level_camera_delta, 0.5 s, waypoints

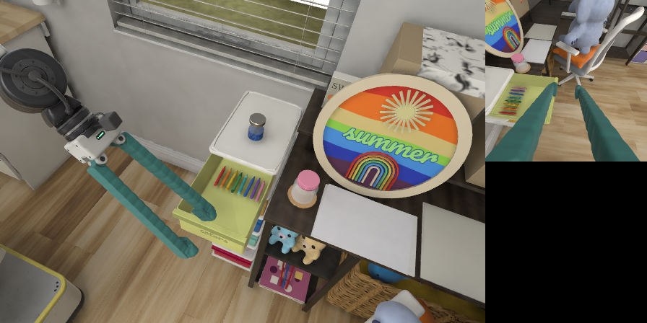R -64 631 299, 62 75 -24, -38 1 -93, 66. Camera 774, 5 78 62, 100 -7 0

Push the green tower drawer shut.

R490578469499501503500
